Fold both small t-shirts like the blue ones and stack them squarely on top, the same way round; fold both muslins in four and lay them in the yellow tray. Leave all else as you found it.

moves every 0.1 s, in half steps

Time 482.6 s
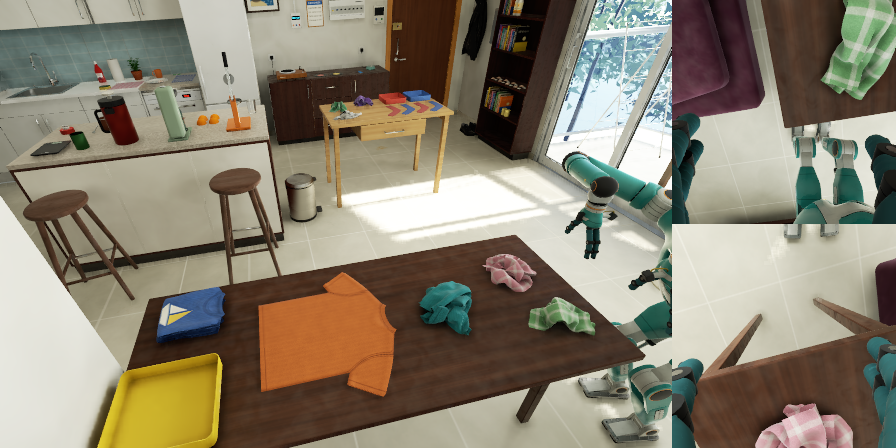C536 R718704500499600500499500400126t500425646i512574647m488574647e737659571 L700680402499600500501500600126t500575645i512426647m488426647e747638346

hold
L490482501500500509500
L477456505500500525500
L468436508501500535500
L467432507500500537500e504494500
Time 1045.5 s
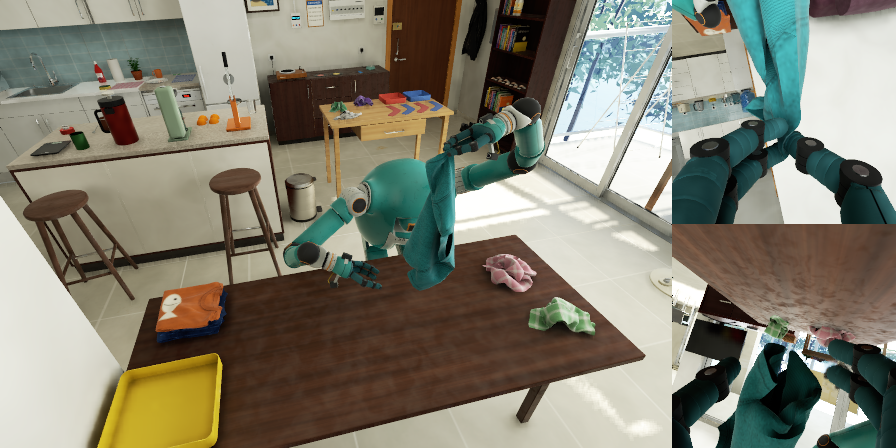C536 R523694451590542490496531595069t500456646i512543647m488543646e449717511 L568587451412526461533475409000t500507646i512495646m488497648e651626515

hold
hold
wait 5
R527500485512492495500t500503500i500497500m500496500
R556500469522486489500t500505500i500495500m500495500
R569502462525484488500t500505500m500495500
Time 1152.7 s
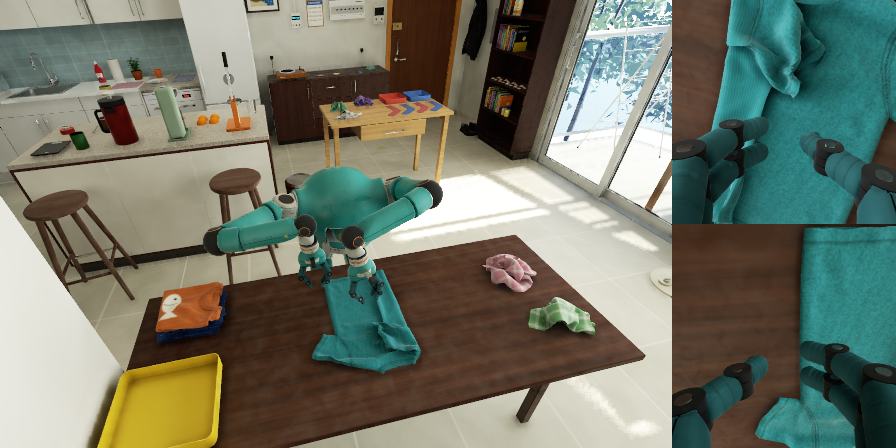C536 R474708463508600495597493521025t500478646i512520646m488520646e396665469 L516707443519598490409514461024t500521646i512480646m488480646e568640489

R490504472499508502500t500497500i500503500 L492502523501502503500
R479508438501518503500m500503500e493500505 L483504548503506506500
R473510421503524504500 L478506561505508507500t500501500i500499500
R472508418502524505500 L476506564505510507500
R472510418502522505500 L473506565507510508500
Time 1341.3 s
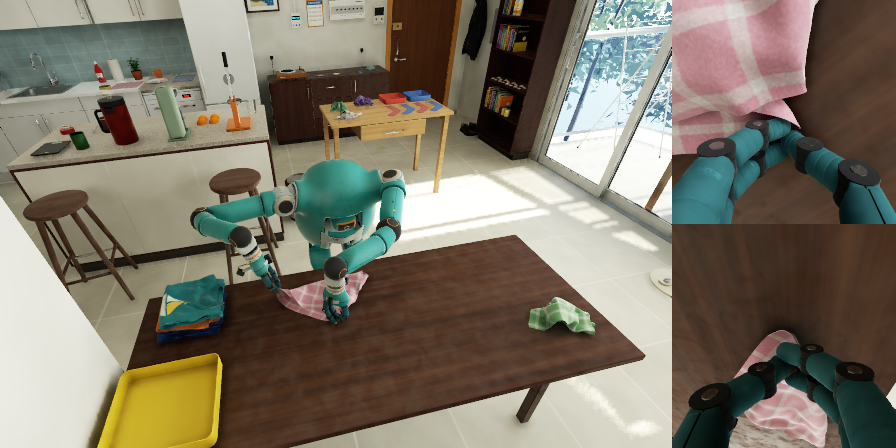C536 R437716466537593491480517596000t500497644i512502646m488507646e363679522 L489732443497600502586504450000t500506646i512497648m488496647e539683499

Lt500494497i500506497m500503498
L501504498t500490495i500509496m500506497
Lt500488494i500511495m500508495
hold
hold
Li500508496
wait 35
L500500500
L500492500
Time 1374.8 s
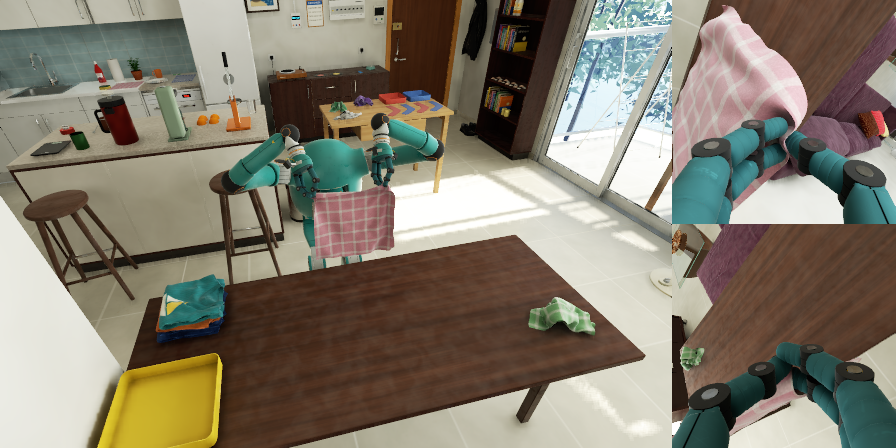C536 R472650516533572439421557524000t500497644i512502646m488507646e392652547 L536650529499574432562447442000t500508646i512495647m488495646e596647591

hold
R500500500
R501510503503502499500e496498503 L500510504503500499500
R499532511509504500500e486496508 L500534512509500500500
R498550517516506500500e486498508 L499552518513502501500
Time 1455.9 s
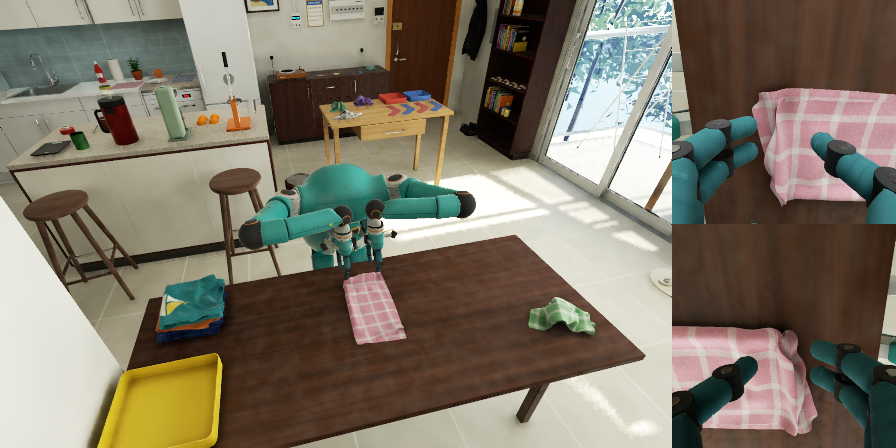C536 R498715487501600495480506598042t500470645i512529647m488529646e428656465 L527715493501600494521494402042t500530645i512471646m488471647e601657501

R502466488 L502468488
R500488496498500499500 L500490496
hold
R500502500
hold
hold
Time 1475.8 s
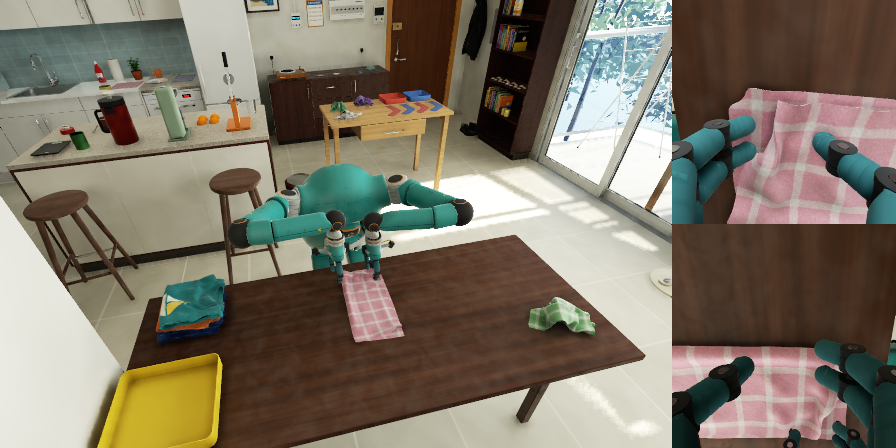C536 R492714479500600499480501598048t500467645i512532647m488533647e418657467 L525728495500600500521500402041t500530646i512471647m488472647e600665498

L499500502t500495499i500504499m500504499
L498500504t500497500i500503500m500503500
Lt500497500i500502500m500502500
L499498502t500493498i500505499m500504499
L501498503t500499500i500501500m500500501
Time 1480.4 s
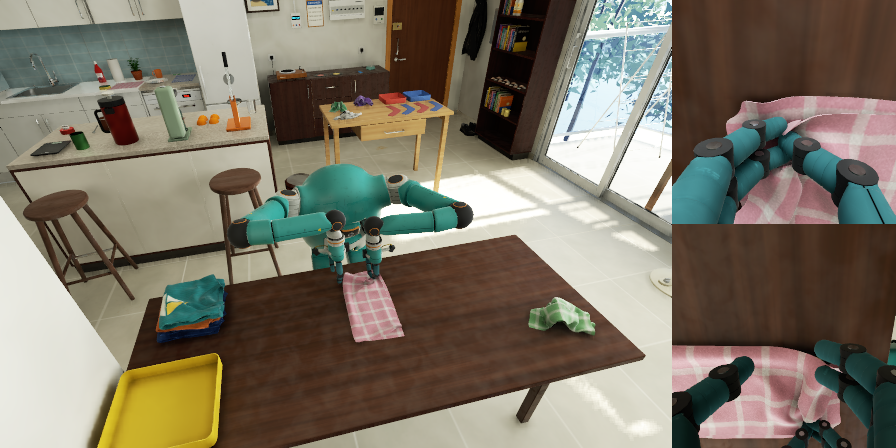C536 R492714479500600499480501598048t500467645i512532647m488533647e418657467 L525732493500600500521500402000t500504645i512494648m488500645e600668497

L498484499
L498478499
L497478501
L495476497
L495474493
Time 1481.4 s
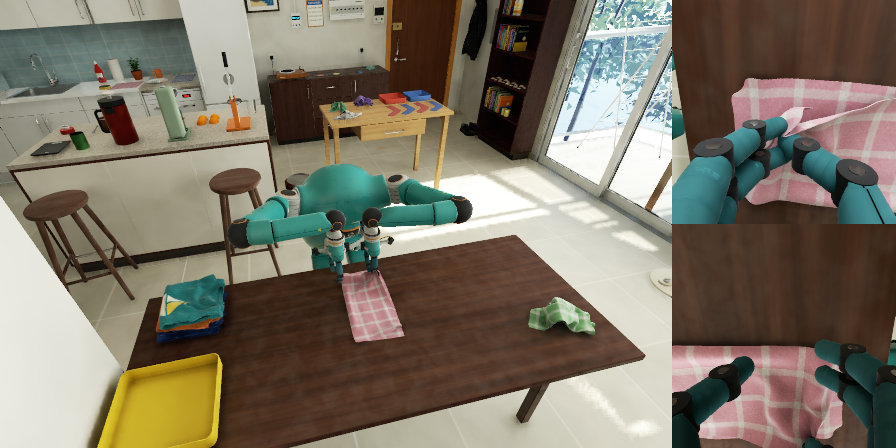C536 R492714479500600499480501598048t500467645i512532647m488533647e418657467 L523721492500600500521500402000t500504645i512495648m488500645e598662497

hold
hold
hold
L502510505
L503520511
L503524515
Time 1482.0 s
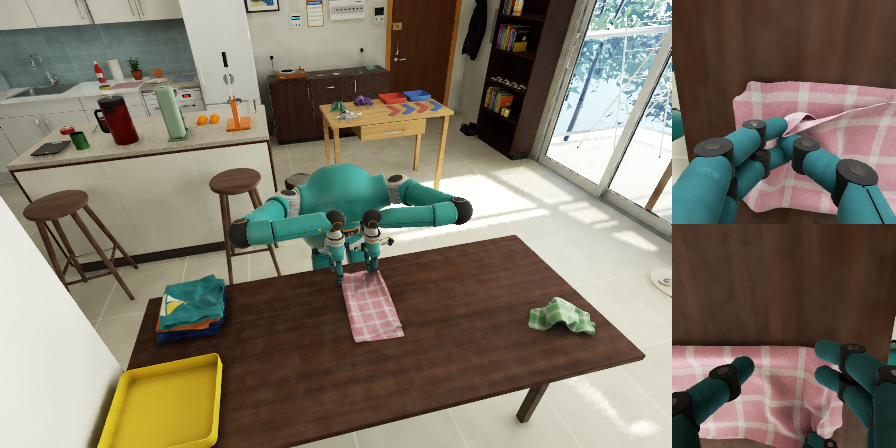C536 R492714479500600499480501598048t500467645i512532647m488533647e418657467 L524724493500600500520500402000t500504645i512495648m488500645e599663497

L504522514e504502502
L504520502e502502501
L504516489e504510500
R500500500 L503514481e503512499
L504514480
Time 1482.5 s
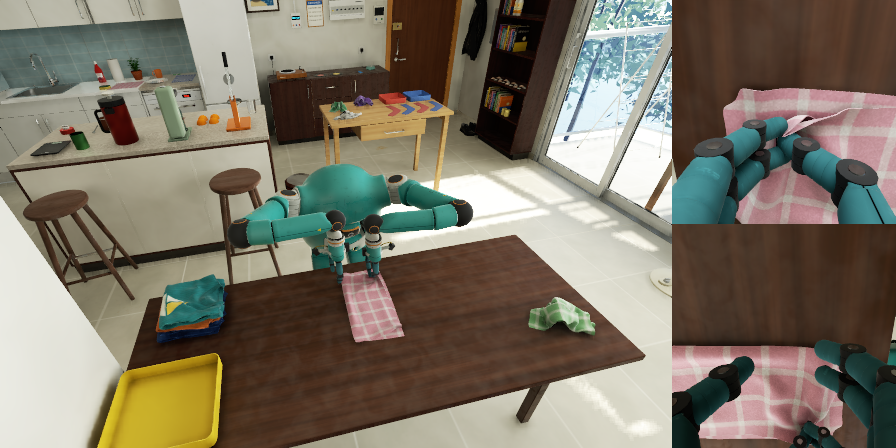C536 R492714479500600499479500598048t500467645i512532647m488533647e418657467 L525729492500600500521500402000t500504645i512495648m488500645e599665497

L504512480
L503512481
L503512481
L503512481
L502508488
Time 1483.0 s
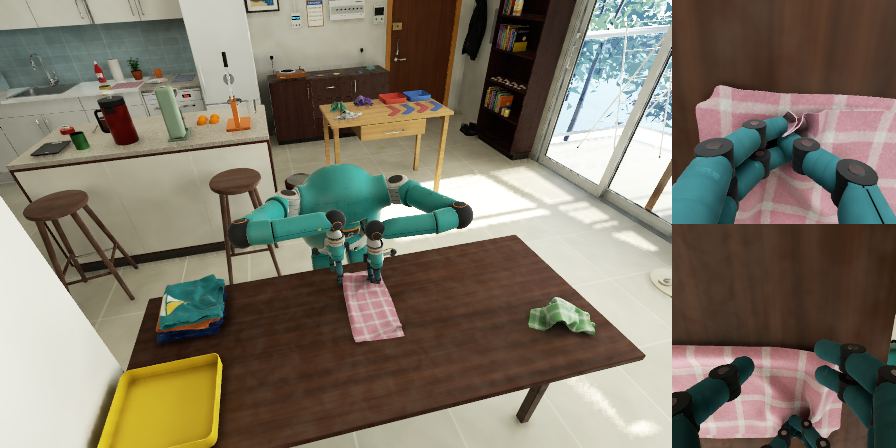C536 R492713479500600499480501598048t500467645i512532647m488533647e418657467 L526732487500600500521500402000t500504645i512495648m488500645e600668497

hold
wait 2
L501502503t500492496i500511495m500503498
Lt500502498i500501497m500494500
L500502504t500513500i500490498m500487501
L497500505t500516500i500486498m500483501
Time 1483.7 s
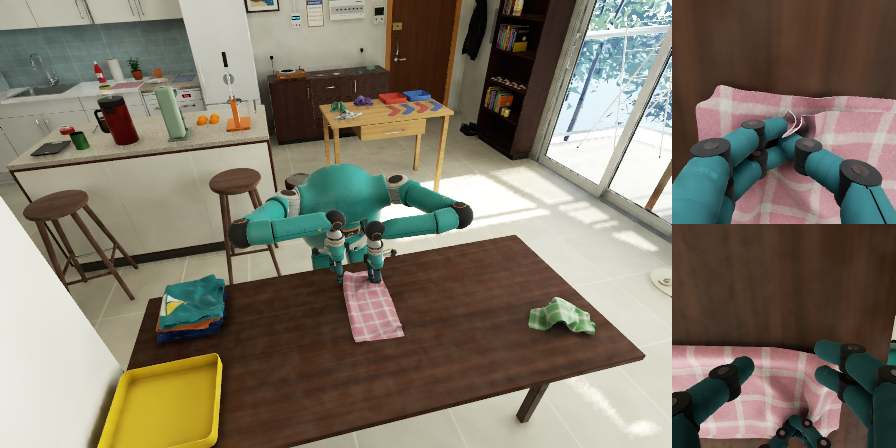C536 R492713479500600499480501598048t500467645i512532647m488533647e418657467 L526732487500600500521500402000t500506644i512493647m488497645e600668497

L497500505t500517502i500485500m500484502
L500496504t500508501i500491501
L500484504i500497500
L499468502t500501500
L499462502
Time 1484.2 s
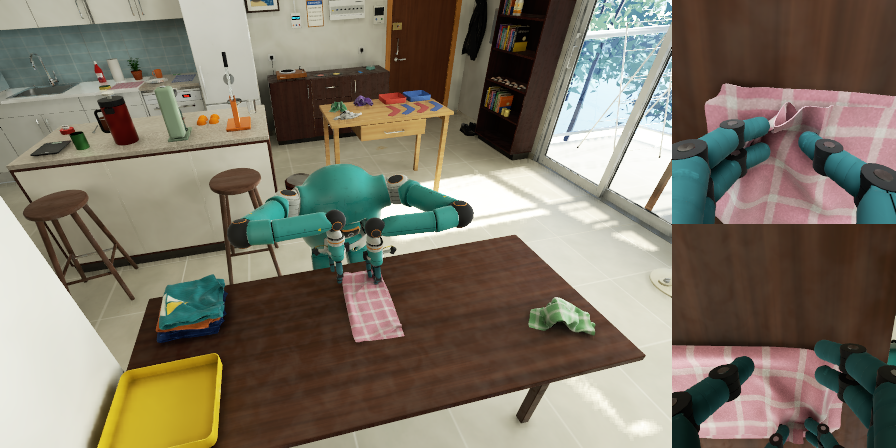C536 R492713479500600499480501598048t500467645i512532647m488533647e418657467 L525728488500600500521500402022t500521646i512481646m488481647e600666498

L501464503
L499476502
Lt500499500
hold
hold
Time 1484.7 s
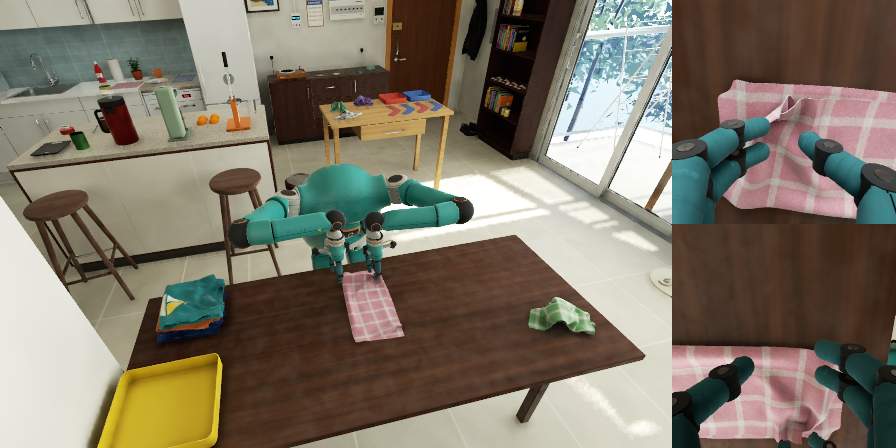C536 R492713479500600499480501598048t500467645i512532647m488533647e418657467 L525723488500600500521500402022t500520645i512481646m488481647e600663498

R521508470t500508500i500492500m500492500 L503500504500508500500
R543514439t500512500i500488500m500488500e537510486 L506500506500516500500
R552518426t500512500i500488500m500488500 L508502507500518500500
R552516426t500511500i500488500m500488500 L507502508500518500500
R551516428t500503499i500497499m500497499 L507500508500518500500
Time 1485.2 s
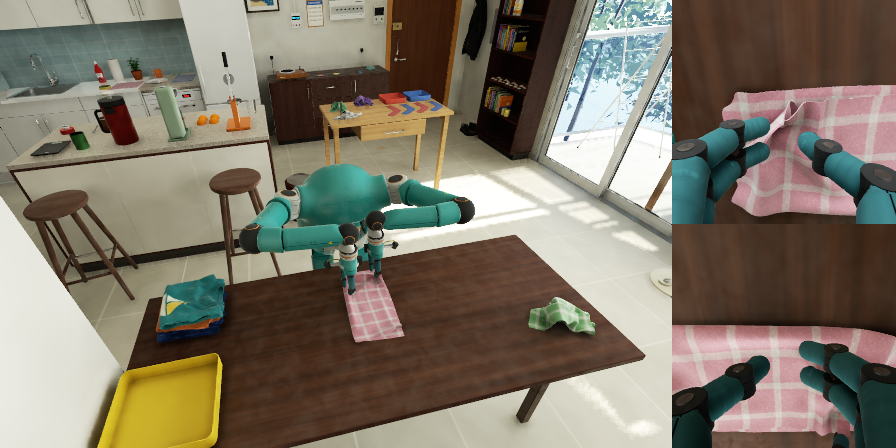C536 R503717463500600500480500598020t500481646i512518647m488519647e427661464 L527723490500600500507500400022t500520645i512481646m488481647e601664499

R551516432t500503500i500497500m500497500 L506500506500518500500
R558520452t500502499i500498499m500498499 L504502505500520500500
R566522472t500507498i500495499m500495499e567510494 L503502504500520500500
R570522481t500501500i500499500m500499500e568506496 L503504504500520500500
R571522482t500503499i500498499m500498499 L503504504500520500500
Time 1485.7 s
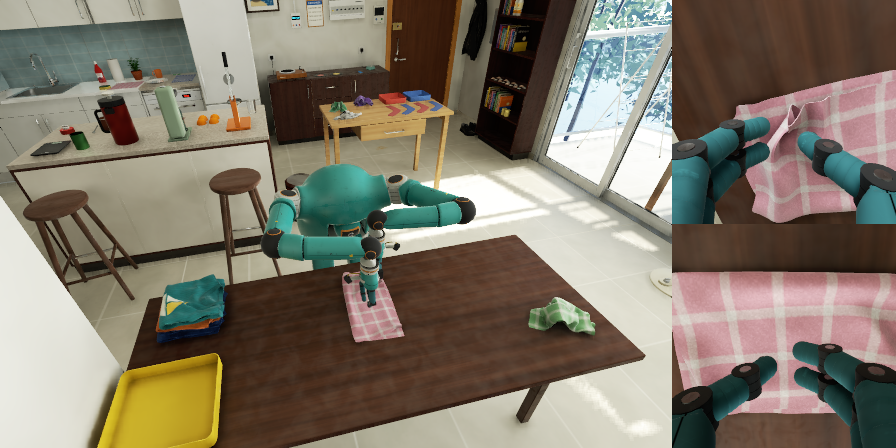C536 R520722453500600500480500598013t500485644i512515646m488516646e445664462 L528724491500600500488500401022t500520645i512481646m488481647e602665499

R569524483t500498502i500500501m500500501 L502504501502520501500e505498503
R563524485t500501500i500499500m500499500 L502504501502518501500
R540526490t500505498i500496499m500496499 L502514501500512500500
R515530497t500499500i500500501m500500501 L500524500
R500532500i500501501m500500501 L498526499
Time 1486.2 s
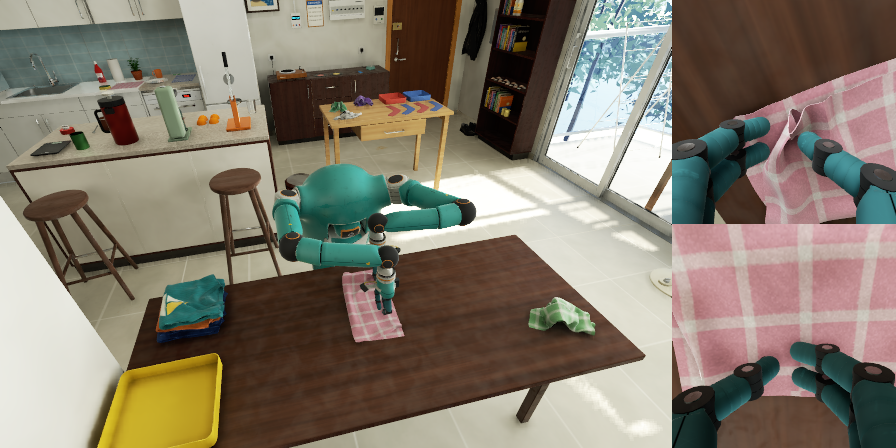C536 R531730450500600500480500598010t500487644i512514646m488514646e458669463 L528728491500600500477500403022t500520645i512481646m488481647e603666499

R497530501t500496502 L499524502
R500516500 L499516502
R500510500 L500506500
hold
Rm500501500
Rm500501501
Rm500502501
Ri500502501 Lt500495500i500504500m500505500
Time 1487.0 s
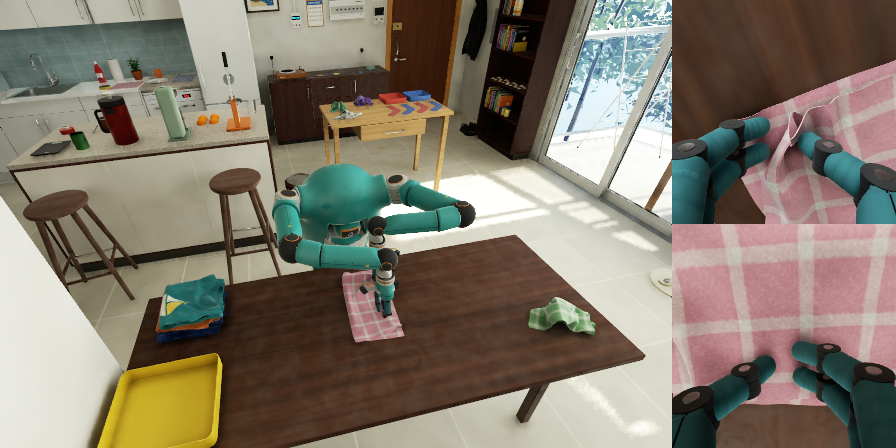C536 R531732450501600500480500598013t500485645i512514646m488514646e458671463 L528730492500600500477500403022t500520645i512481646m488481647e603668499

Rt500498501
Lt500495500m500505500
Lt500495500i500504500m500505500
Lt500495500i500504500m500505500
Lt500495500i500504500m500505500
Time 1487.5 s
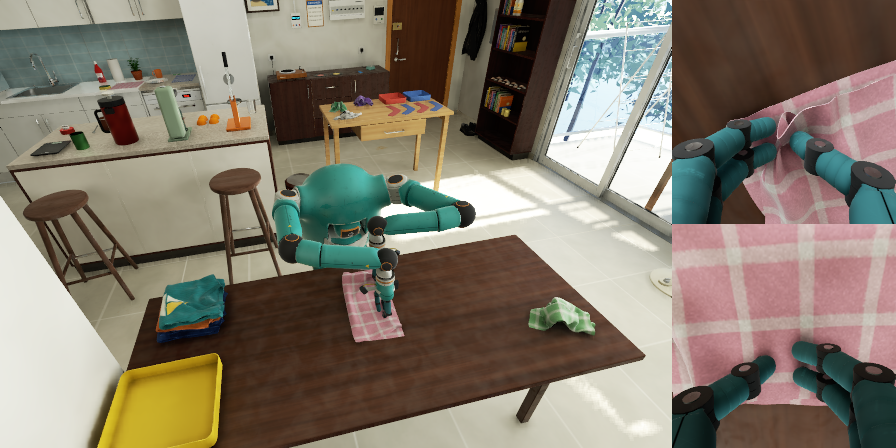C536 R531732450501600500480500598013t500485645i512514646m488514646e458671463 L528730492500600500477500403008t500512645i512486646m488488647e603668499

Lt500495500i500504500m500505500
Ri500503501m500502502 Lt500495500i500504500m500506500
Rm500503502 Lt500495500i500504500m500506500
Rt500497501 Lt500495500i500504501m500506500
Lt500494499i500505500m500508499
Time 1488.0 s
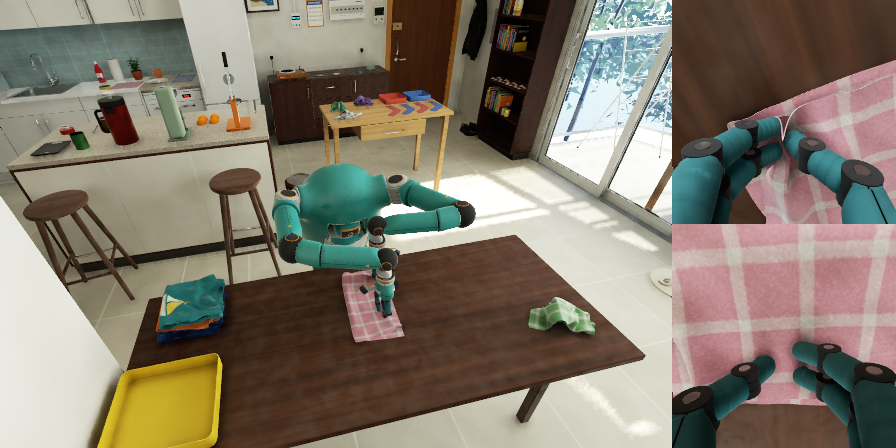C536 R531732450501600500480500598013t500484645i512515646m488514646e458671463 L528730492500600500477500403000t500508647i512491647m488492648e603668499

Lt500498499i500506500
Li500507499m500505498
Li500507499
Lt500493497i500503498m500507497
Lt500489496i500504497m500509496
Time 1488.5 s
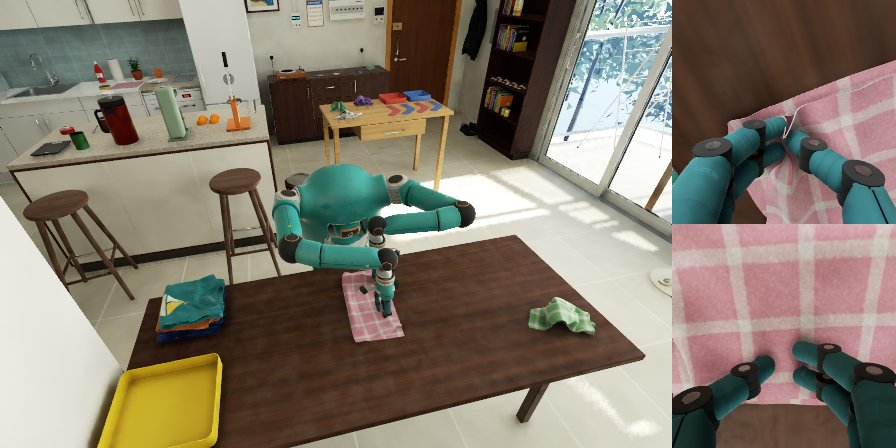C536 R531732450501600500480500598013t500484645i512515646m488514646e458671463 L528730492500600500477500403000t500510647i512494648m488494648e603668499

Ri500503501 Lt500488495i500505497m500510496
Rm500504502
Rt500497501
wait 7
Rm500505501
hold
hold
Rt500496501m500504502
Rm500504502
hold
hold
L502500508500492500500t500490496
L503498515500484500500t500491497i500505498m500509497
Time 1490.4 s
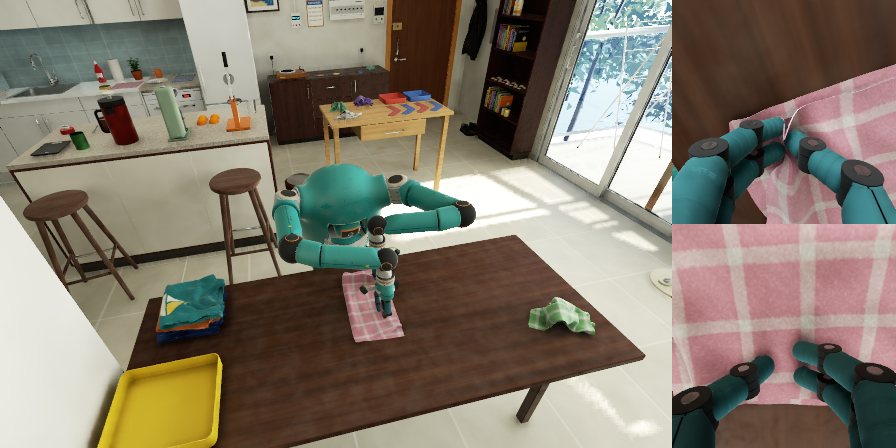C536 R531732450501600500480500598014t500484645i512515646m488515646e458671463 L528730493500600500481500402000t500509647i512493647m488494648e603668499

L504498518500480500500t500492497m500508497
Ri500503502 L502498517500480500500i500504498
L501498519500480500500t500493497
L503500520500480500500
Rt500498501m500504502 L502500517500486500500
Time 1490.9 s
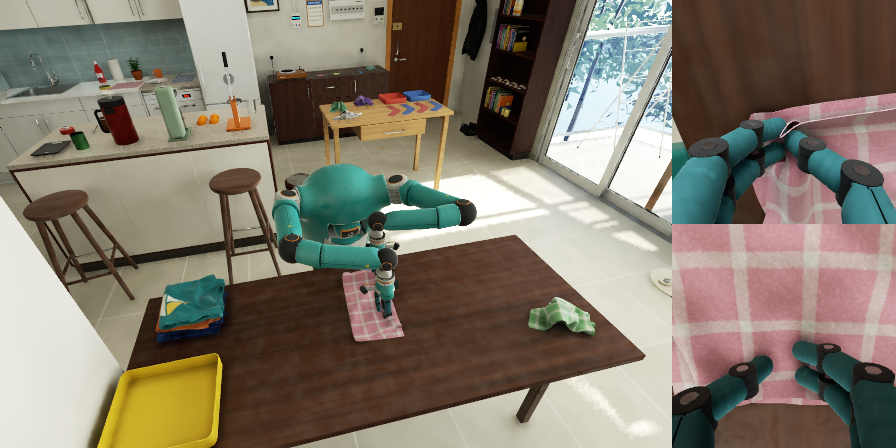C536 R531731450501600500480500598016t500482646i512515647m488517647e458671463 L529730498500600499500499400000t500509647i512494647m488494649e604667500

Rm500503502 L501500514500490500500i500503499m500507497
R498510499499500502500t500499501i500504501m500502502 L499500513502494501500
Rt500500501m500501502 L499502513502494501500
Rm500500501 L499502513501494498500m500504498
Rt500502499i500502500 L499502513501494498500
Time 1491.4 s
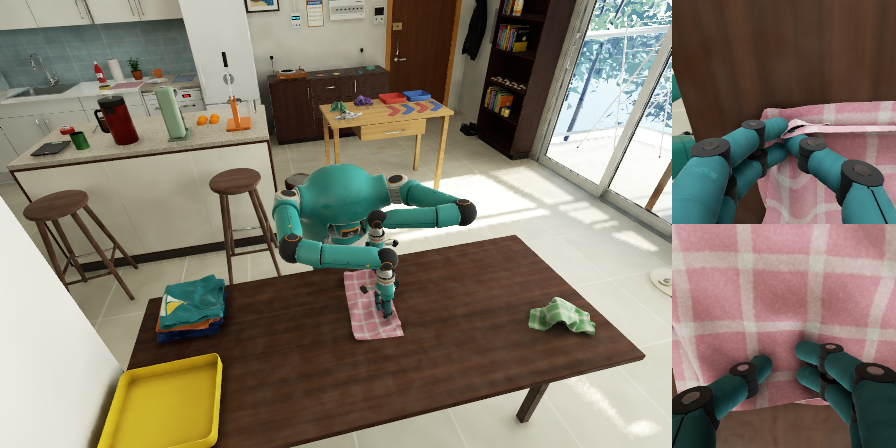C536 R532731451501600500479500598019t500482647i512517647m488518648e458671463 L529730501500600499506499400000t500509647i512495647m488497647e604667500

Rm500499501 L499500511
Rm500498500
Ri500499500m500498500 Lt500495498
Ri500499500m500498500
Rm500497500
Ri500499500 L500502504
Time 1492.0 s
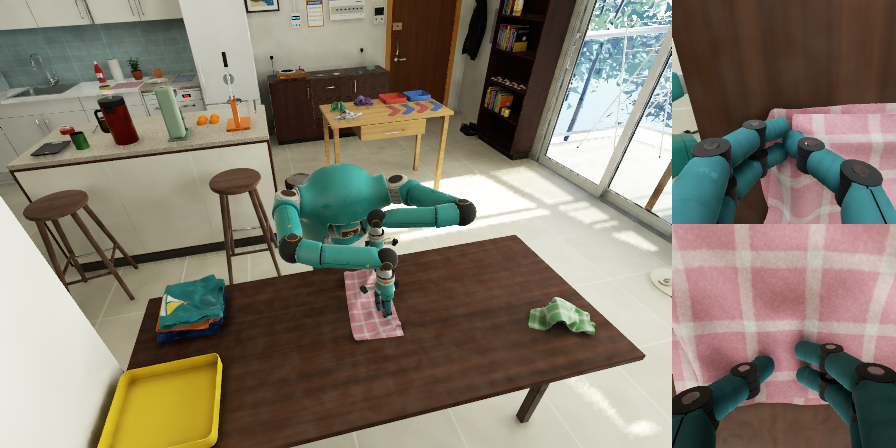C536 R532731451501600500479500598016t500484646i512517647m488517647e458671463 L528730502500600499507499400000t500508646i512496646m488497647e603667500

Rm500496500 L500502509502498501500
L499500511
Ri500499500 L498500512500498500500
Ri500498500m500495500 L499500515500498500500
L499502513503498499500
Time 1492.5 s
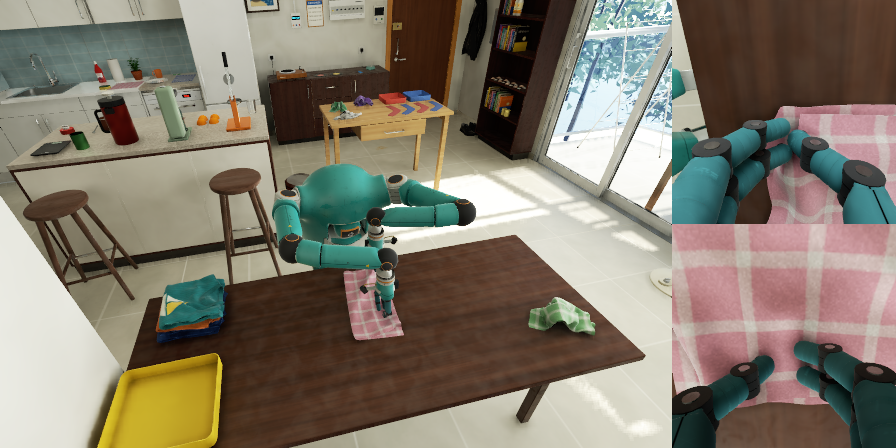C536 R532731451501600501479500598016t500484646i512516647m488518647e458671463 L528730504500600499510499400000t500512648i512497646m488500646e603667500

Ri500498499m500494499 L499502511503498499500
Ri500499499m500493499
L500500504
Ri500501500m500492498
hold
Rm500491498
Rm500491498
hold
Rt500497500i500504500m500494498
R497502494t500488500i500512501m500504499 L499498506t500495497i500495501m500494501
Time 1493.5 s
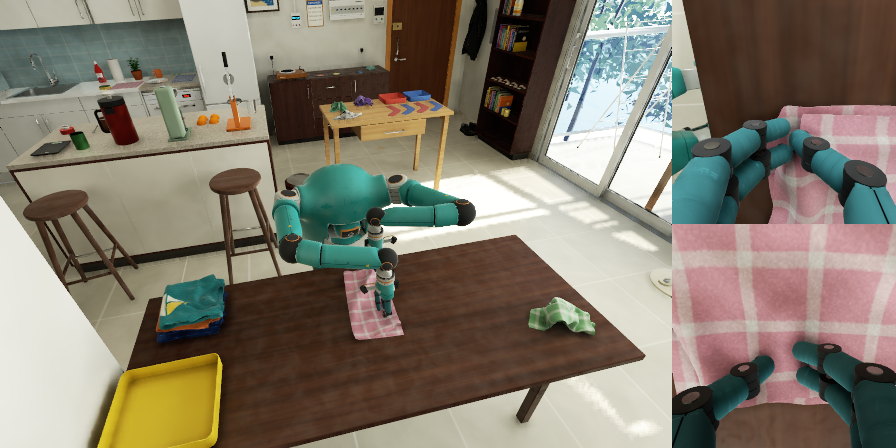C536 R532731451501600501479499598016t500483646i512515646m488517647e458671463 L528730505501600499511499401000t500513648i512497646m488500646e603667499

R497492494t500487500i500514500m500508499 L499494506502500501500t500507498i500484501m500482502
R497484496m500510499 L500490504t500518498i500481500m500475501
R498476499t500495500m500509500 L499488502500498500500t500520499i500480500m500481500
R488468493i500502500 L500478496500496500500i500486500m500484499e502480505
R476460485m500503501e479474500 L501464487500496500500i500491500e502472508
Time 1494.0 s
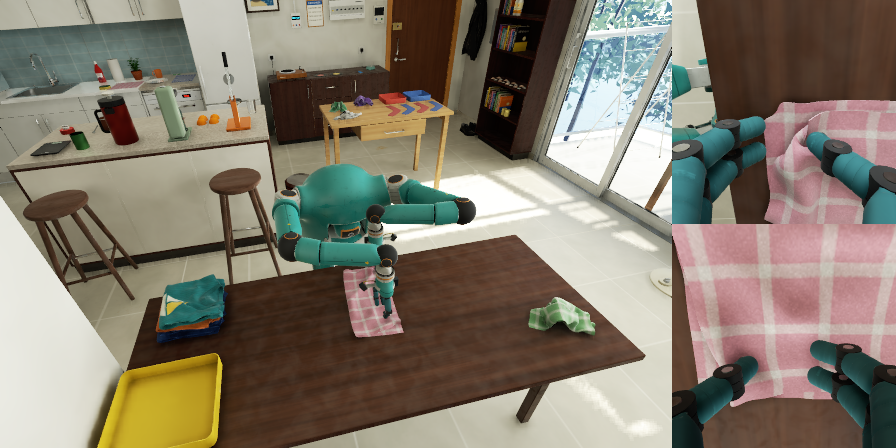C536 R530727450500600500479500598041t500470646i512529646m488527646e457668463 L528727505500600500512500401035t500528645i512475647m488477647e603664500

R470456484e475472500 L501456482500496500500e504472509
R467456482e472474501 L502456480500496500500e504474509
R450466470e460486498 L504466459500496500500
R433472456e444488499 L509474434500496500500
R422478448e439494498 L509478421
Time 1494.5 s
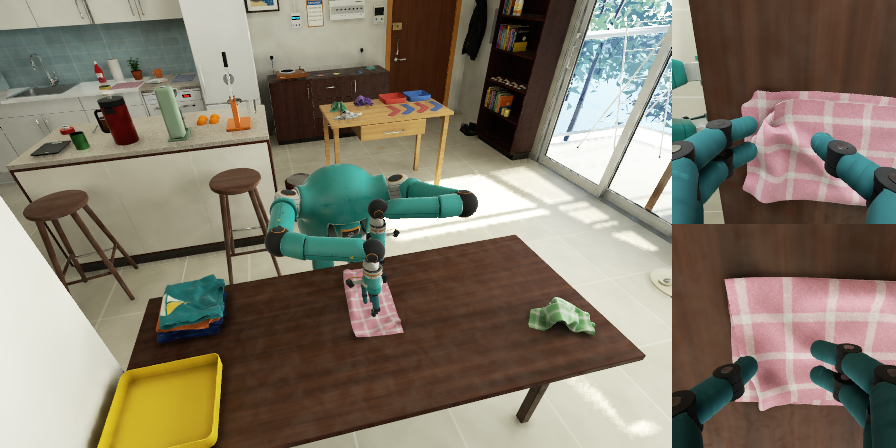C536 R518717442500600499479501598042t500470646i512529647m488529647e446663462 L529716496500600500516500401042t500530645i512471646m488471646e604659502

R423478449e444492501 L510478423500498500500
R449488468e465496501 L506486451
Re488500500 L503496481
R500498500
hold
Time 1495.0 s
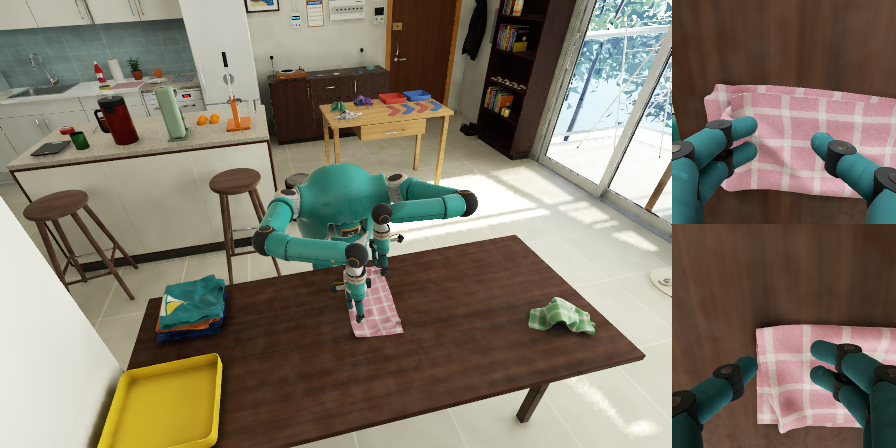C536 R507714435500600499479501598042t500470646i512529647m488529647e438662462 L531713485500600500517500401042t500530645i512471646m488471646e604659502

hold
hold
R496508528t500498500i500502500m500502500 L500508484500498500500t500502500i500498500m500498500
R492516555 L499516468
R491520566e471502502 L500520463500498500500
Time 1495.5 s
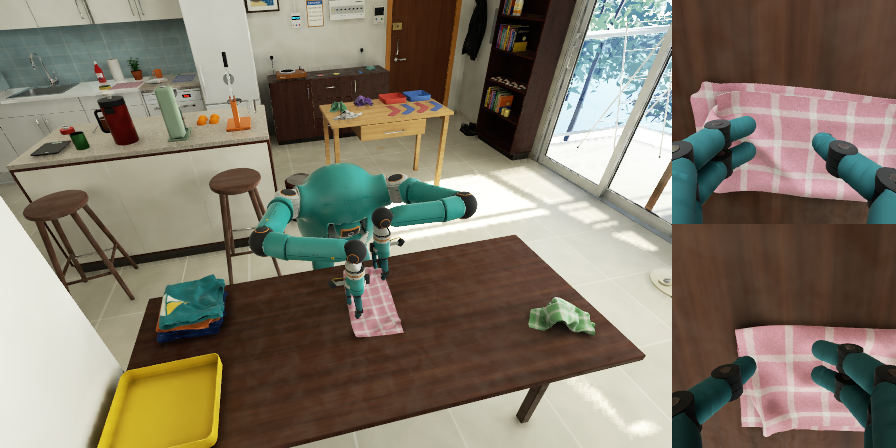C536 R506716443500600499479501598044t500469646i512530647m488530647e435663463 L531716480500600500518500402045t500532645i512470646m488469646e603660501

R491518566e476500503 L500518463500498500500
R493518567503500499500m500501500e477498504 L501518462500498500500
R494518565 L501518462500498500500
R491520566 L501520462
R491516561 L500516463498498499500
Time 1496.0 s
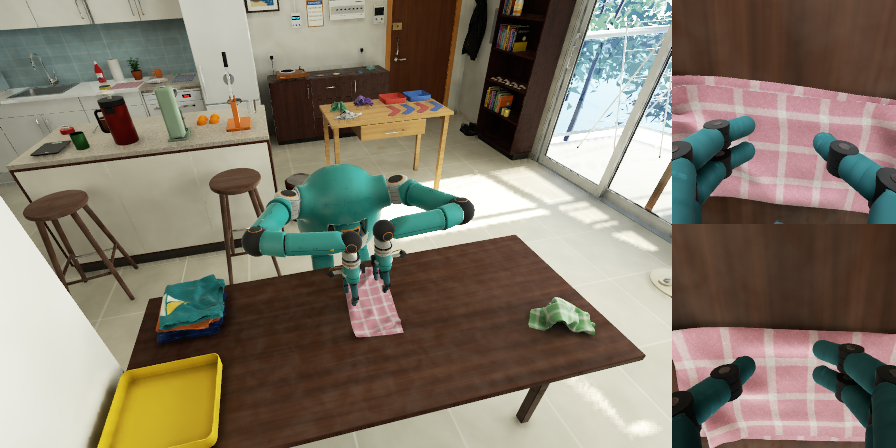C536 R504721461500600499479501598045t500468646i512531647m488531647e430663463 L531720470500600500520500402046t500532645i512469646m488469646e601664498

R495510538 L500512479
R499504513 L499504493
hold
hold
R501514503500502500500 L501514503
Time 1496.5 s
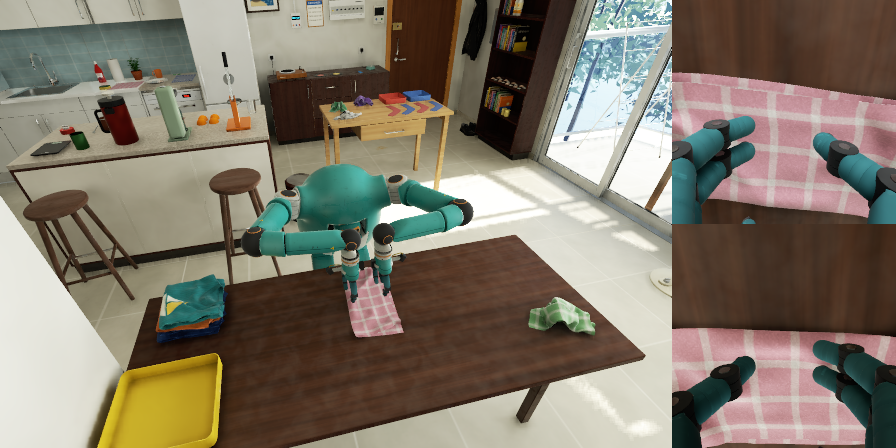C536 R503722464500600500480500598046t500468646i512531647m488531647e429663463 L531722468501600500520499402046t500532645i512469646m488469646e600665498

R502528505502504501500 L503528506502502501500
R503536506502504501500 L505536507502504501500
R506536506502504501500 L503536506502506501500
R505534507502504501500 L503534506502506501500
R503530506500504500500 L502532508502504501500
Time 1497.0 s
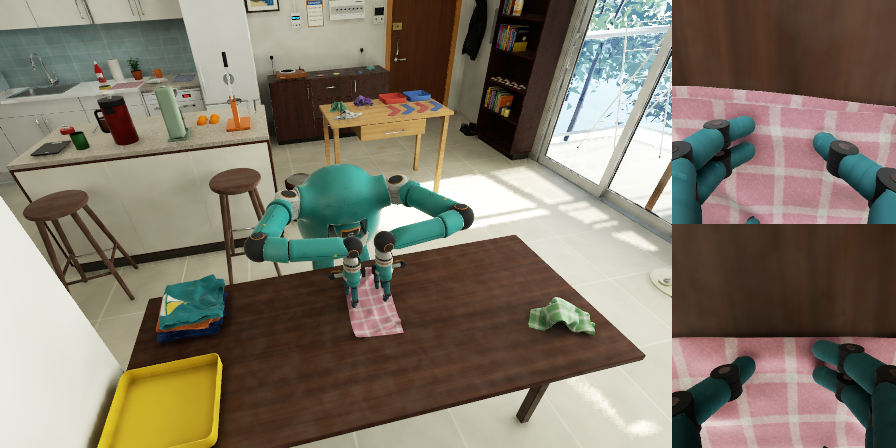C536 R505731466499600501484498599046t500468646i512531647m488531647e431668462 L532731470500600501516501401046t500532645i512469646m488469646e601670498

R502520505 L502520505
hold
hold
R500508500503500499500
hold
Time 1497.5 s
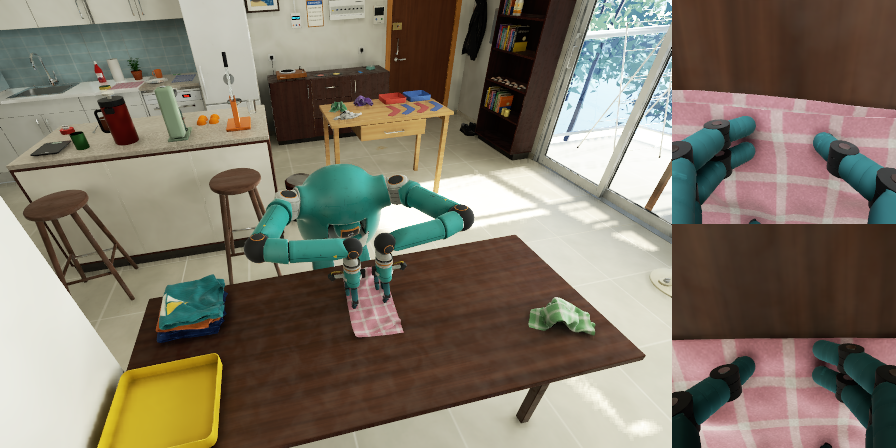C536 R505732466500600501485499599045t500468645i512531646m488531646e430669462 L532732471500600501516501401046t500532645i512470646m488469646e602671498

R500508500502500501500t500504500i500496500m500496500 Lt500496500i500504500m500504500
Rt500505500i500495500
Rm500495500 Lt500496500i500505500m500505500
R499508502t500505500i500495500m500495500 L501502498t500496500i500504500m500504500
Rt500505500i500495500m500495500 Lt500496500i500504500m500504500
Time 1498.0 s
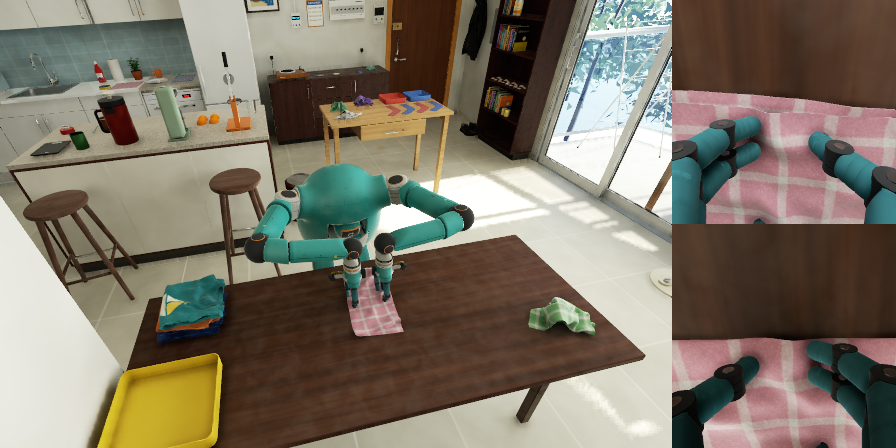C536 R505732466500600501485499599037t500472645i512525646m488526646e431669462 L532732471500600501516501401037t500528645i512474646m488474646e602671498

Ri500495500 Lt500496500i500504500m500504500
Rt500505500i500495500m500496500 Lt500496500i500504500m500504500
Rt500505500i500495500m500496500 Lt500496500i500504500m500504500
Ri500495500m500496500 Lt500496500i500504500m500504500
Rt500504500i500495500m500496500 Lt500496500i500504500m500504500
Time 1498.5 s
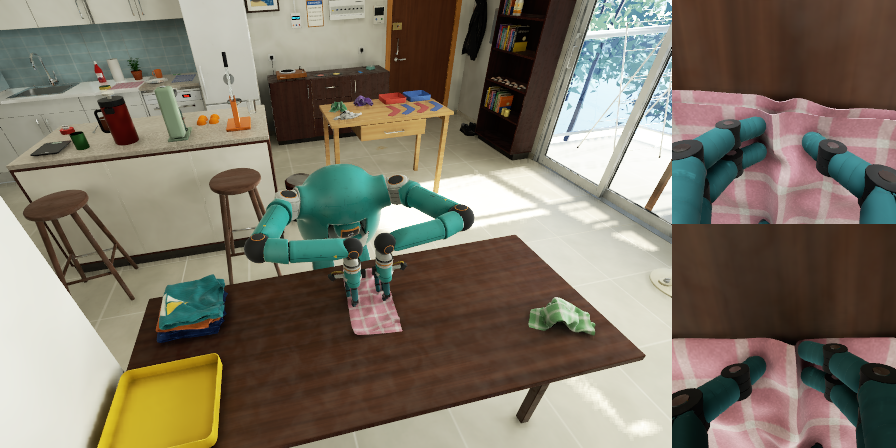C536 R505732466500600501485499599025t500477645i512518646m488520646e431669462 L532732471500600501516501401027t500523645i512478646m488479646e602671498

Rt500504500i500495500m500496500 Lt500496500i500504500m500504500
Rt500504500i500495500m500496500 Lt500495500i500504500m500504500
Rt500504500i500495500m500496500 Li500504500m500504500
Rt500504500i500495500m500496500 Lt500495500i500505500m500504500
Ri500495500m500496500 Lt500495500m500505500
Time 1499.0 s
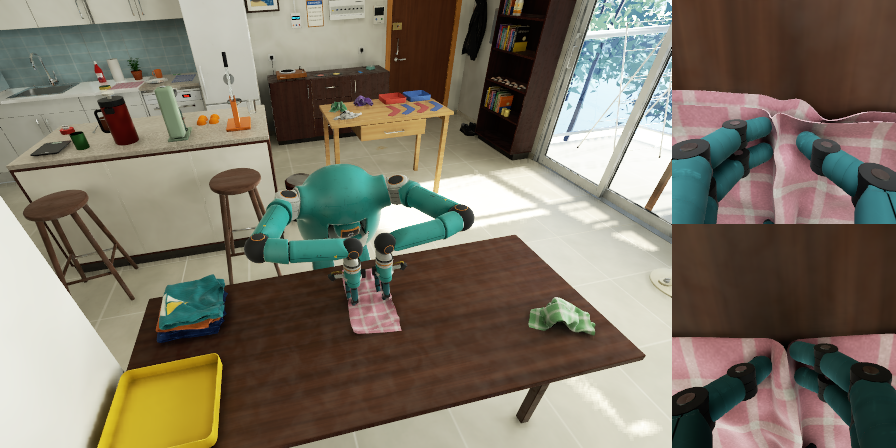C536 R505732466500600501485499599014t500482645i512512646m488515646e431669462 L532732470500600501516501401017t500518646i512483646m488484646e602671498

Rt500504500i500496500m500496500 Lt500495500i500504500m500505500
Ri500495500m500496500 Lt500494500i500504500m500505500
Rt500503500m500496500 Lt500494500i500504500m500505500
Rt500504500i500495500m500496500 Lt500494499i500504500m500505500
Rt500499500i500495500m500496500 Lt500494499i500505500m500505500
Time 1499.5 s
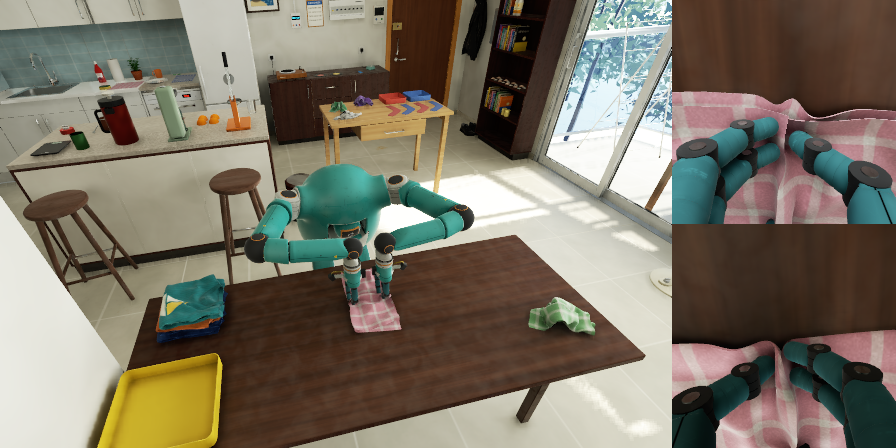C536 R505732466500600501485499599007t500485645i512507647m488511646e431669462 L532732470500600501516501401006t500512646i512488647m488490647e602671498

Ri500495500m500495500 Lt500494499i500505500m500505500
Ri500495500m500495500 Lt500494500i500505500m500506500
Ri500494500m500495500 Lt500494500i500506500m500506500
Rm500495500 Lt500499499i500506499m500507499
Rt500500501m500495500 Li500507499m500503499
